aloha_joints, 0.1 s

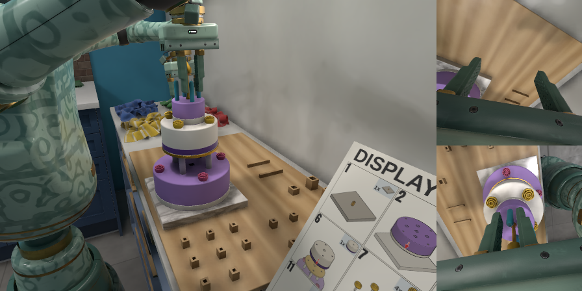R joints 124 34 -94 112 -106 119 -58, 394 -133 304, 0 -8 -100, -100 -10 0, 22. L joints 106 52 -95 113 -110 95 -38, 452 194 193, 5 -18 -98, 94 34 -1, 80. Torso joints 343. Base. Camera 256 -721 431, 29 87 -40, 95 -32 -1
[1.845, 0.904, -1.655, 1.972, -1.925, 1.664, -0.668, 0.73, 2.166, 0.596, -1.638, 1.959, -1.849, 2.075, -1.013, 0.20, 0.343, 0.000, 0.000, 0.000]

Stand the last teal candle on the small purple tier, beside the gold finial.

[1.846, 0.904, -1.655, 1.972, -1.925, 1.664, -0.668, 0.73, 2.169, 0.595, -1.637, 1.957, -1.847, 2.078, -1.015, 0.20, 0.343, 0.000, 0.000, 0.000]
